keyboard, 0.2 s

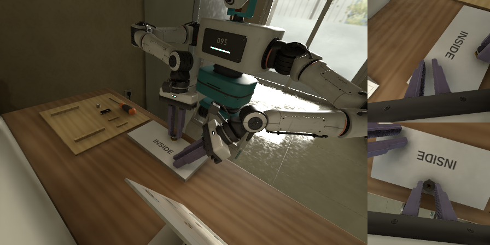R 11 393 493, 2 99 -15, -84 9 54, 27. L 27 404 366, -70 71 0, 0 0 100, 16. Base. Camera 438, 6 57 82, 99 -11 0

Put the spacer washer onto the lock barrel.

R> f1 w1 i2 x4
